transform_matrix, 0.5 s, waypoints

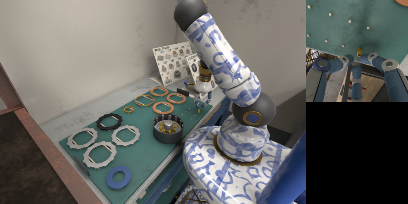R 314 -235 78, 0 1 -100, -19 -98 -1, 15, tips 0 -15 146, 14 8 147, -13 7 146. Base. Camera 40 482 562, 55 -63 -54, -76 -65 -1
matrix: 0.981 -0.194 0.001 0.314 -0.194 -0.981 0.007 -0.235 0.000 -0.007 -1.000 0.078; gripper: 0.015; thumb: 0.000 -0.015 0.146; index: 0.014 0.008 0.147; middle: -0.013 0.007 0.146
base: 0.000 0.000 0.000

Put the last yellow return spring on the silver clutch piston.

matrix: 0.980 -0.201 0.007 0.312 -0.201 -0.980 -0.001 -0.243 0.007 -0.001 -1.000 0.076; index: 0.013 0.007 0.147
